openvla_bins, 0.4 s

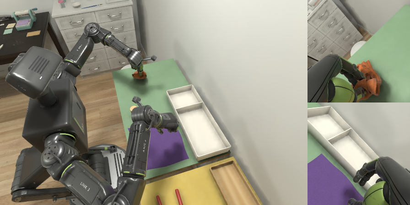R 56 120 816, 5 65 76, 87 -40 28, 32, tips 15 23 124, 23 70 125, 6 71 125, -10 40 66, -21 39 60. L -86 -189 1175, 5 65 76, 11 75 -65, 3, tips 16 -41 124, 25 -59 126, 5 -59 124, -10 -43 56, -22 -42 51. Base. Camera 1619, -5 -65 -76

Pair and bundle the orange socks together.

128 128 128 128 128 128 86 128 128 128 128 128 128 128 128 128 128 128 128 128 128 128 127 122 128 127 125 125 0 128 128 128 128 128 128 128 128 128 128 128 128 128 128 128 128 128 128
